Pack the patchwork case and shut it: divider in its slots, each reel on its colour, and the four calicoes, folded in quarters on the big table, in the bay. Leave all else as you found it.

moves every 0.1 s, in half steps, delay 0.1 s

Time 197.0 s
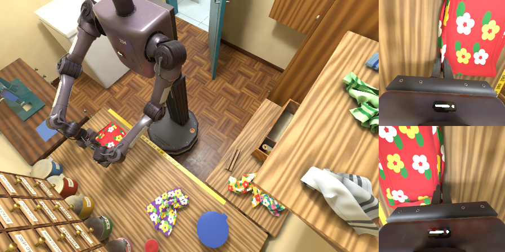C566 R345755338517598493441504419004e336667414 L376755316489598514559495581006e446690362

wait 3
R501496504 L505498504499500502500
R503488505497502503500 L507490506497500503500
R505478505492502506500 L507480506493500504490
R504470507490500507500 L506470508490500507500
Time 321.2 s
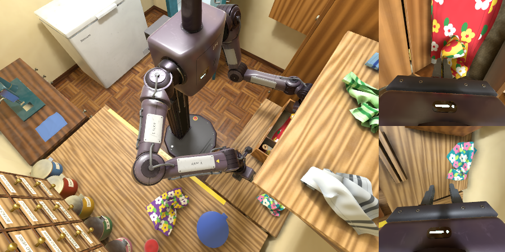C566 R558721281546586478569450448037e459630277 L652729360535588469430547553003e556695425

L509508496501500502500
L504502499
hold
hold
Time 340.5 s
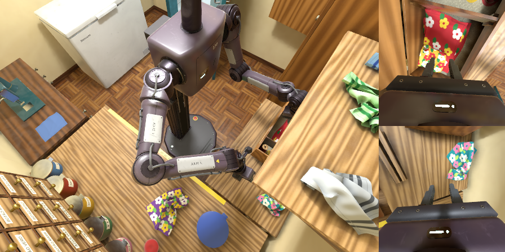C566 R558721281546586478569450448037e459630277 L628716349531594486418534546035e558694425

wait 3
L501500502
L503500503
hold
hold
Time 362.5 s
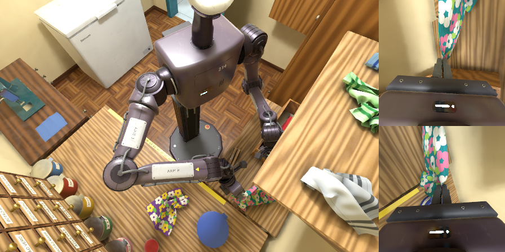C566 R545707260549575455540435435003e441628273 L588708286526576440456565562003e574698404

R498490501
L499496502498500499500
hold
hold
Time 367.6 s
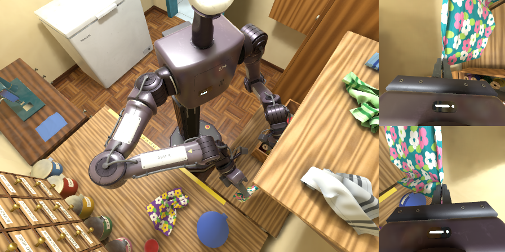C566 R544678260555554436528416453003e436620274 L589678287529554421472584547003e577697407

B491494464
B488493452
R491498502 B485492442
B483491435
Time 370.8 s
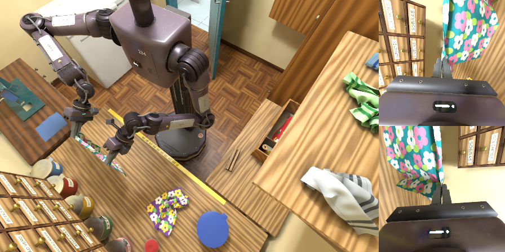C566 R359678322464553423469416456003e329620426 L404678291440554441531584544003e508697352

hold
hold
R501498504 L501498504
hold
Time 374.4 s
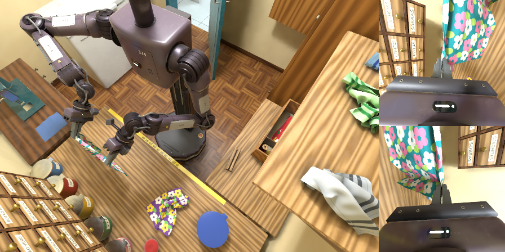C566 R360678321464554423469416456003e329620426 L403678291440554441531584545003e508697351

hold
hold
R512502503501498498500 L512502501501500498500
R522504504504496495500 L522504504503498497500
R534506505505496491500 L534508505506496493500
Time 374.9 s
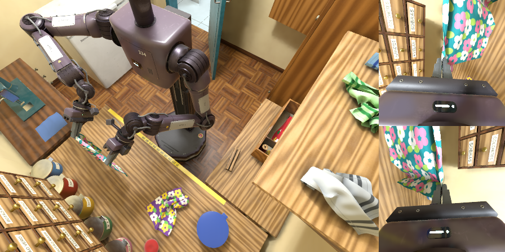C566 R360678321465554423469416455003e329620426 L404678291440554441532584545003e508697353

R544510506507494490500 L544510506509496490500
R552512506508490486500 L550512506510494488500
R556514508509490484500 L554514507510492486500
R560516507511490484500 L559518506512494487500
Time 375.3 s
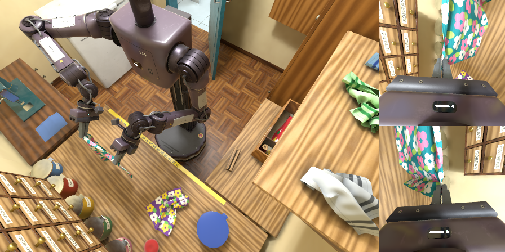C566 R369681322474560424464421449003e329620423 L413680292446561443535579551003e503700364

R559518504511490484500e506500473 L557522504512494487500
R546522499510492486500e505502474 L546526499510494488500
R533526493510496488500e507504475 L536526491509496490500
R519530485508498492500 L519530485511498491500
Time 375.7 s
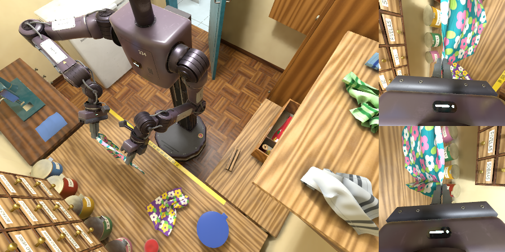C566 R381685323487568428460430441003e330621417 L424685293455571446540570559003e497701375

R504534478508498494500 L504532478510500493500
R492534471508500494500 L494532469508500494500
R483532466507500496500 L485532465505498495500
R479528465505500495500 L481530464503498497500
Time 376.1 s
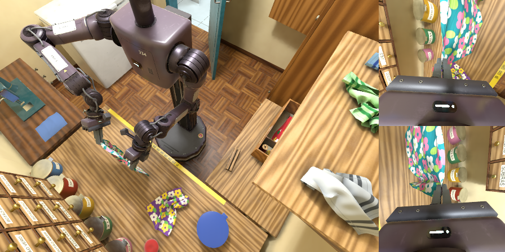C566 R383692319491573432457436437003e332623412 L426692289458577451543564564003e489701377

R477526464505500497500 L479528463505500497500
R476526466505500497500 L479528465505500495500
R476528466505500497500 L476528466505500495500
R476530466503500497500e510506480 L478530467
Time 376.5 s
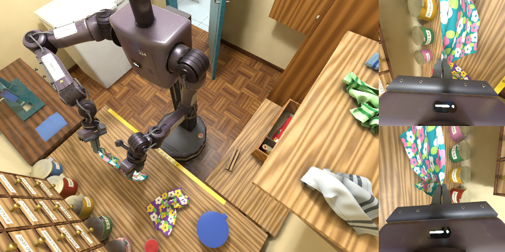C566 R377699309494577436455441433003e333626409 L420700279462581455545559567003e486700368

R478530469503500497500e512510480 L480530467502500499500
R478530469502500499500e510516480 L482530470505500497500
R478532469504500499500e511514474 L480530469505500497500
R478532469505500497500 L480532467503500497500
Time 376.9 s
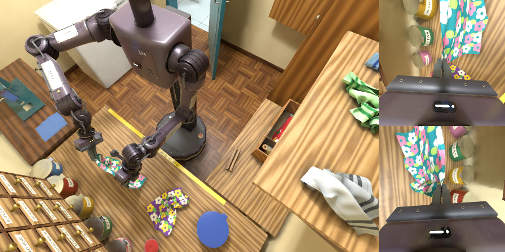C566 R372707301496579438453444432003e335629405 L415707272463583458546556569003e484699361

R478530469503500497500 L480532467503500497500
R478532469503500497500 L480532469503500497500
R477532471505500497500 L480532469503500497500
R479532471 L480532469502500499500
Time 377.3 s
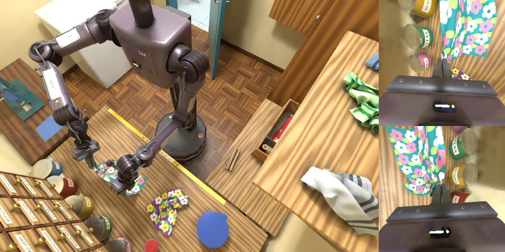C566 R367714294498581441452447430003e338632399 L410715264465585460548552570003e481697354

R479534471502500499500 L482534470502500499500
R479534471502500499500 L482534470502500499500
R479532471502502499500 L480532469502500499500
R479534471502502499500 L480534469502498499500
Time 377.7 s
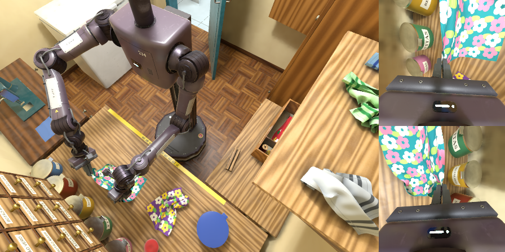C566 R362722286499582443452450428003e342637393 L405723257467587463549550572003e479694347

R479532471502500499500 L481532472502498499500
R482528474 L484528475501500498500
R485522479501500498500 L487522480501500498500
R491516489 L492516485
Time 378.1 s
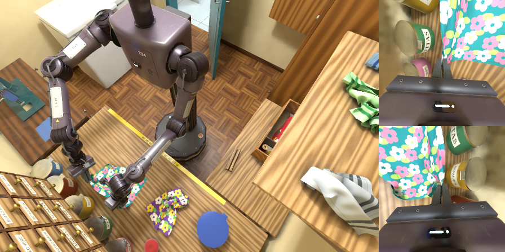C566 R357730279500583445451452427003e348641387 L400730250468588464549548573003e475690340

R493508494 L494510492
R496504499
hold
R501498504502500501500 L501498502
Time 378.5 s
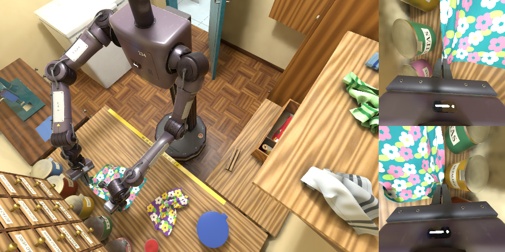C566 R355733277501584445450453427003e351643385 L399733247468588464549547573003e474689337

hold
R501496502
hold
R501498504
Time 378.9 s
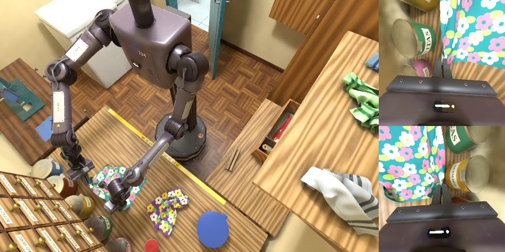C566 R355733277500584446450453427003e352643384 L399733247468588464549547573003e474688337

R504500509499500502500 L504498507
R506502514499498502500 L508498515
R511502520499496502500e495496503 L512496522500498500500
R514504525499496504500 L516496525499496502500
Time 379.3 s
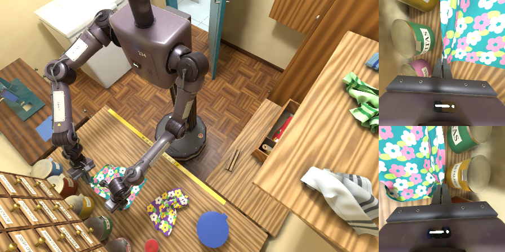C566 R356733278500584446452452427003e351643385 L400733249468588464549547573003e475689338

R514504525498496506500 L517498530498494501500
R514508525498496506500 L518500530498494501500
R515512527497498503500 L518502530498496501500
R517516528 L518504530498498501500e515512527
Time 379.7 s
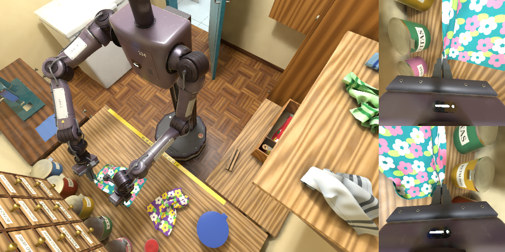C566 R359735283499583444456450426003e348642388 L403733255468587462545549574003e479693344

R517518530498500501500 L520508533498500501500
R517522530495500503500 L519510535498500501500
R517524530 L519512535496500501500
R515520527498500501500 L520512533495500503500
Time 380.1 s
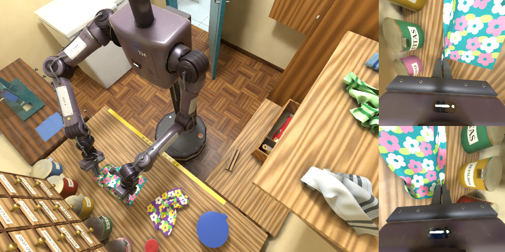C566 R362740290497582442456447427003e345645392 L407735262468586460544551573003e485697351

R516520525498500501500 L520514531
R514520525497500503500 L518516532498500501500
R514518525 L518518530498500501500
R515518527498500501500 L519516528498500501500
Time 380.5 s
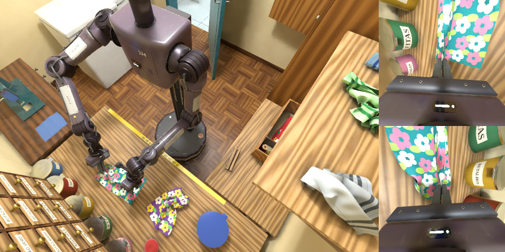C566 R366745295496580441457445428003e344647395 L411739269466584458544554572003e492699357

R515516527e498506508 L518516526498500501500
R515516527498500501500e498506506 L516518525498500501500
R514514523e498506508 L514516523498500501500
R513514520498500501500e500508506 L513514520498500501500
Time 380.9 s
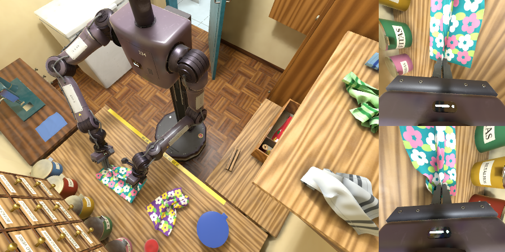C566 R369749300496579439458444429003e343649398 L415743275465583456543556571003e498700362

R506508514 L510510515
R505506512 L507508510
L503502505
hold
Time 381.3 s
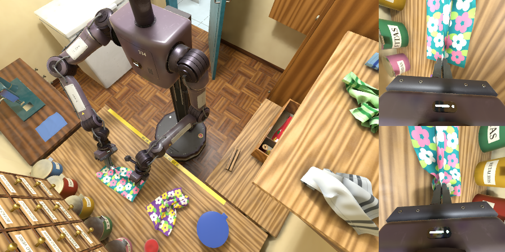C566 R371751303495579439458443430003e342650399 L416745277465582455543557570003e502700364

hold
hold
R501500502 L503500503499498502500
R503502505498498501500 L505504505
R502504507 L504506507498498501500
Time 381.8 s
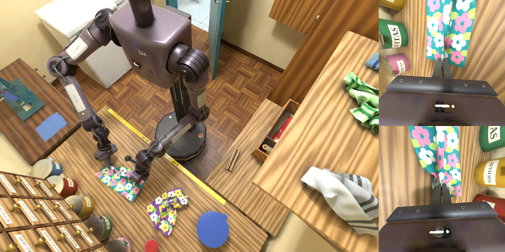C566 R370751303495579438458442430003e342650399 L416746277464582455542557571003e502700365

R502506507 L504508507
R504508507500498500500 L506508508498498501500
R506508510498496501500 L506510510498498501500
R505504512 L506512510498498501500
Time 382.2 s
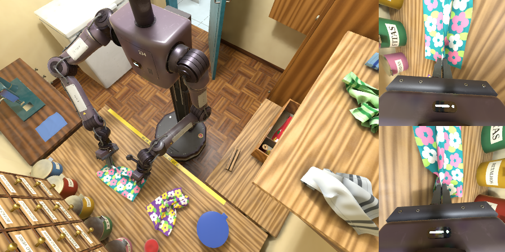C566 R371753304496578438459442430003e342651400 L417748279464581453541558570003e504700365

R504502514 L507512510498498499500
R506502514 L507510510498498499500
R506502514 L507508512
R506500514499500502500 L507508510498500501500
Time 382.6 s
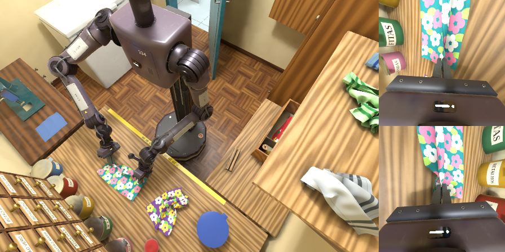C566 R372753306496577437460441430003e342652401 L418750281465580452540559570003e507700366

R506500516 L507510510
R506502514 L506510510
R505502512 L506506510
R504502509500500500500 L504504507e496502507
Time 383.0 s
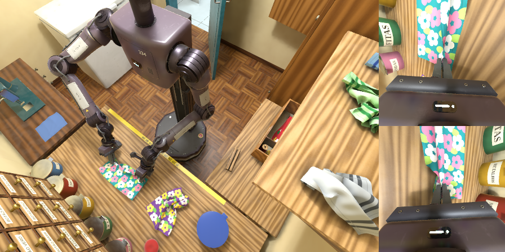C566 R373753309495577436461440430003e341652403 L419752283464580451539560569003e509699368

R504500507 L503502505
R502500507500500500500
L502500501
hold
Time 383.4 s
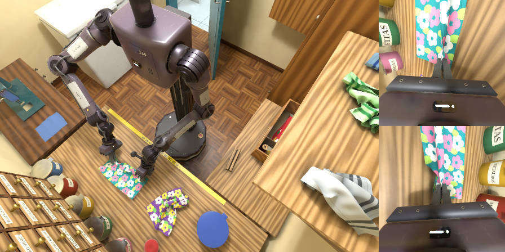C566 R374753310496576436461440431003e341652403 L420753284464580451540560569003e509700369

L502498501
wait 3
R501498502
R503496505500502500500
R502492507499504502500 L503498503
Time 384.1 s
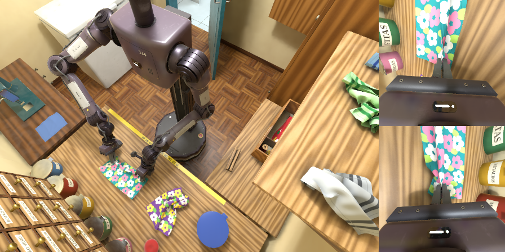C566 R374753310495577436460440431003e341652404 L420753284464580451540560569003e509700369

R502488507499504502500 L503498503498500501500
R506486508498504501500 L503498503
R506490510498506501500 L503498503
R507498512498504501500 L503498503500502500500
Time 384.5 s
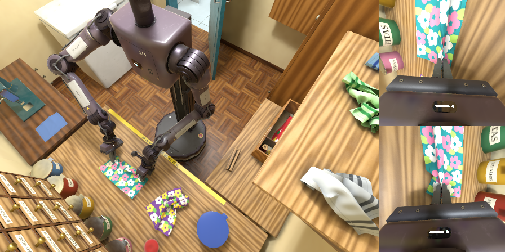C566 R375751312493576435459439433003e340651404 L420753284464579451539561569003e509699369

R509502513497502503500 L503498503
R507504512497502503500 L503496503498500501500
R507502510498502501500e501500496 L503498503498500501500
R506502510
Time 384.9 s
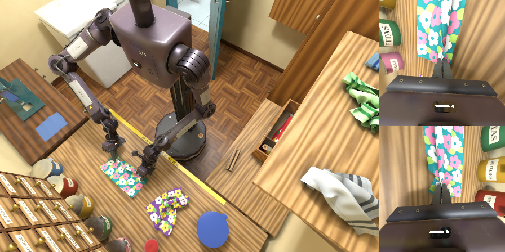C566 R376752314490575434458437435003e340653405 L420753285463578450540562568003e510699370

R503500505498500501500 L502498501
R501500504
hold
hold
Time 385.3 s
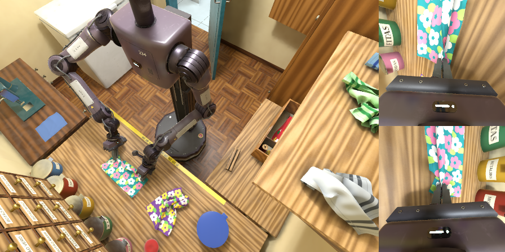C566 R377752315490574433459436436003e340652405 L420753285462578451540562568003e510700370

R501498502500500500509 L502496501500500500510
R501498502500500500517 L502494501500500500517
R499496502 L501494502
R499496502 L501496502
hold
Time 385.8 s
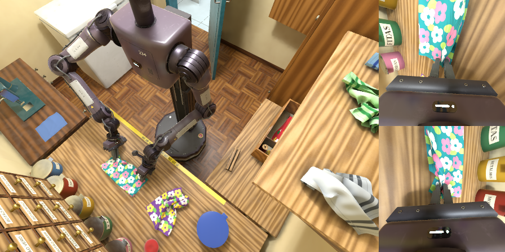C566 R377752315490574433459436435007e340652405 L421752284462578451540562568011e510700370

hold
L502498501
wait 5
R502498501
hold
hold
hold
R503498503 L504496507
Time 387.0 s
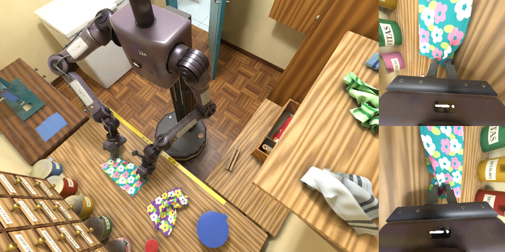C566 R377752315490574433459436436020e340652405 L421752285462578451540562568020e511700370

R506498508502502499500 L507494512500502500500
R508496515504502499500 L512492518
R512494518506500500500 L514488523501502498500
R513494520507500498500 L512486524
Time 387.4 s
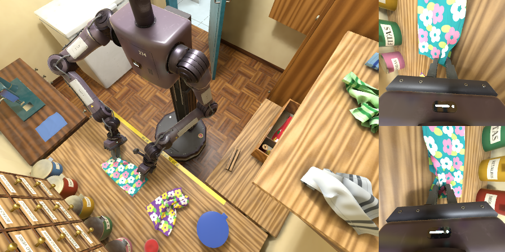C566 R378751317490575435458438434020e340652406 L422751287462579451541561568020e513699372

R512494522507502498500 L508484523502500499503
R508492523507502498500 L500482523507492504500
R504488522507502498500 L488478520510482507504
R499484518506502500500 L479474517512474510500
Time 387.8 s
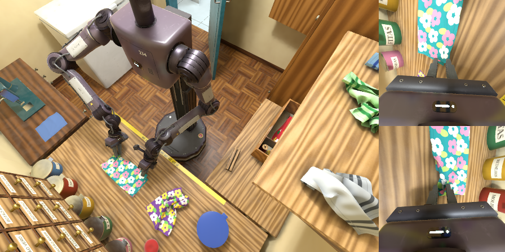C566 R380750321490579439456442432020e338652407 L423747292463580453537559572020e515699374

R491480518504502499503 L471472513512472510500
R483476516504502501500 L470472510512470510500
R477472514504504501505e488478513 L468472512514470510504
R473470515e487474515 L468472512513472512500
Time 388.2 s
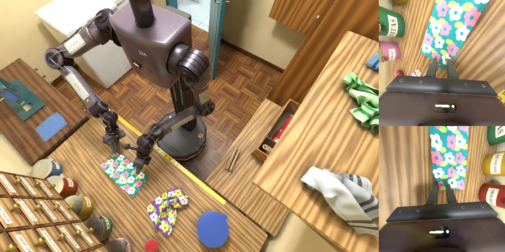C566 R378746324489581442455444430020e336649411 L418742294467581452518555581024e509700373

R470468517501502502505 L468472512513470512500
R470466517503504503500 L468476512514470510500
R467464514503504503500 L466480511512472510503e452500472
R467468515503502503500 L462486510512472510500e448498477
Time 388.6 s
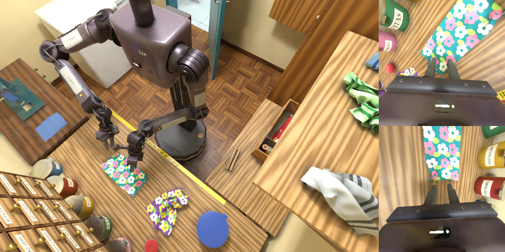C566 R371738328487582444454445430027e333644416 L409736297471584454492545589031e501701368

R466472517501502502503 L460490509513470512500e446498477
R466476517502504501500 L460496509513470512500e445496482
R465478519504502501500 L460498509514472510500e443494490
R463482521 L457500511514472510500
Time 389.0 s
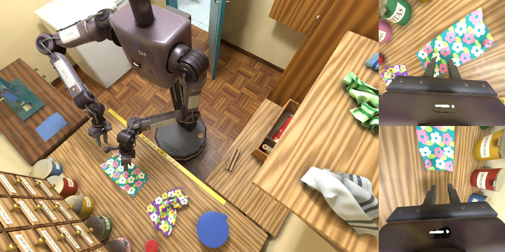C566 R363732332485583446453446430030e330639422 L399735299474586456468535588031e490700363

R461486520502502501500 L457502511513470512503
R460488522 L457502511511470512500
R463488521502500501503 L462500510512474510500e449486496
R478492512 L477498506509484507500e480492484
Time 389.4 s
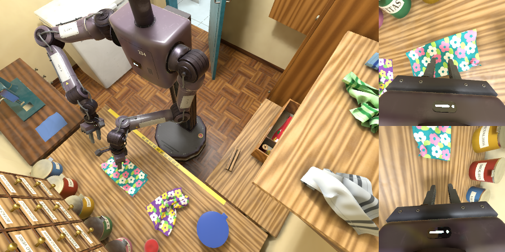C566 R353730336484584448452447430030e329636430 L389735301476588459446523581031e478698363

R495496503502500501500 Le509498476
Le520500474
R504498499 L502498499499500502500e515500477
R487496511 L484500504505490505500e489496487
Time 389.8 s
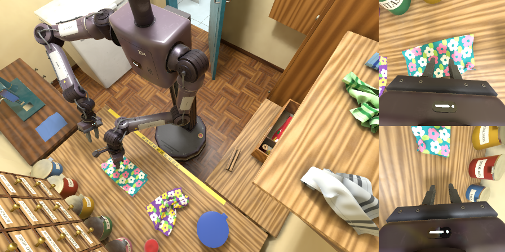C566 R351729337484584449452448429033e329635432 L388735301476589460442520579034e478697358

R470492518502500501500 L466500509510478507500e463490500
R475492516 L473498509507482506500e469490500
R490496506 Le496496493
R501498502 L502500501501498502500e507500491
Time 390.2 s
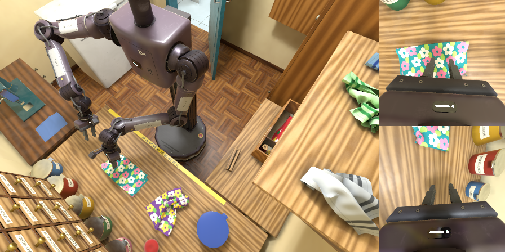C566 R346728340484585449452448429033e328633436 L382736303477590462432514572034e474696356

R490492506502502501500 L489500503507490506500e484494499
R473490515 L471500506510480509500
R475494516 L473498507507484506500e468490501
R489498509 Le497496489
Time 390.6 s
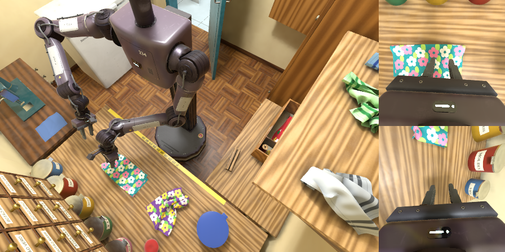C566 R343727341483585450452449429033e328632439 L379736303477590464426508567034e472695356

L502498501e511500482
R507496498500500500503 L504498499501498502503e511500484
R497496503502500501500 L496500501505492504500e496496491
R480494511 L479500507507486506500
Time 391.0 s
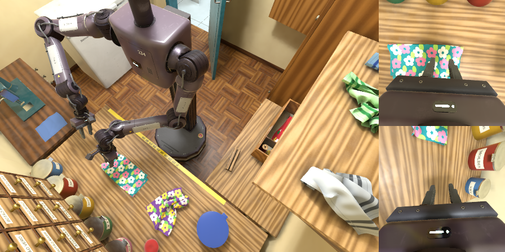C566 R342727342484585450452449429034e328632440 L377736303477591464423506564034e473694352

R475494514 L477500508507486506500
R482494512 L481498507505490504500
R494494507 L493498504503494503500
R502496501502500501500
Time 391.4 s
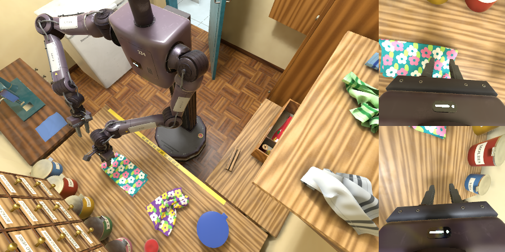C566 R337726345484585451452449429036e328631443 L372736305478591466418501557037e469693353

hold
R504498499500500500500
hold
hold
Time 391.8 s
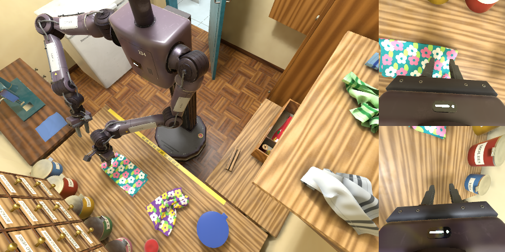C566 R337726344484586451452450428036e328631443 L372736304477591467418500557037e468693353

R504498501
hold
hold
hold
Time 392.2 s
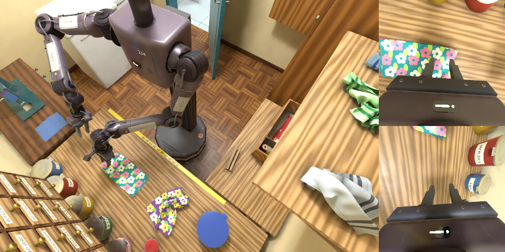C566 R337726344484586451452450428036e328631443 L372736305477591466418500557037e468693353

hold
hold
L504498499
hold
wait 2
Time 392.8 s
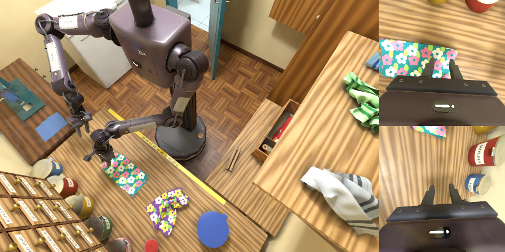C566 R337726344484586451452450428036e328631443 L372736304477591466418500557037e469693353

hold
Le503498488
Le510498480
Le508498479
Le505496481
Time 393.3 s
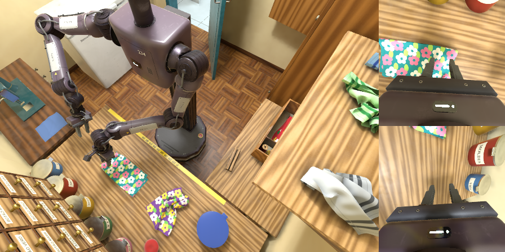C566 R337726344484586451452450428036e328631443 L372736305477591466418500557037e470693351

Le503494482
Le503494482
L498506506501498498500
L492516508503498497500
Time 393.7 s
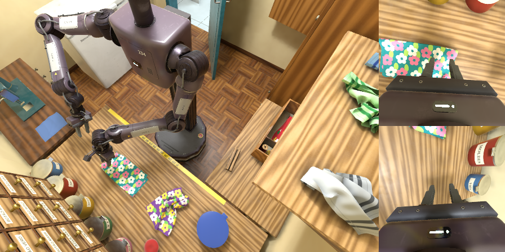C566 R337726344484586451452450428036e328631443 L372736304477591466418501557037e473692347

L483528516505498495500
L477540523507498491500
L475546524505496489500
L478546521505496491500
